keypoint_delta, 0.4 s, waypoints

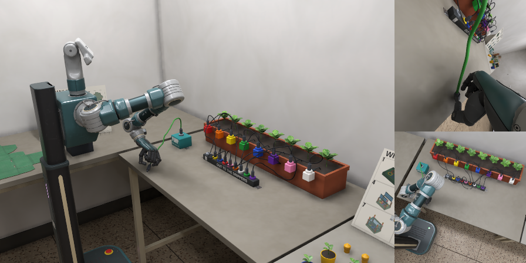R -264 815 1703, -13 91 -40, 95 0 -32, 17, tips 17 24 106, 17 69 108, 7 43 74, -10 41 66, -21 39 59. Base. Camera 836, -1 35 94, 100 4 0

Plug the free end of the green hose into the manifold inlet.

R499510492501506515509506511t500500499i500500500m500500500r500500500l500500500 B500500500
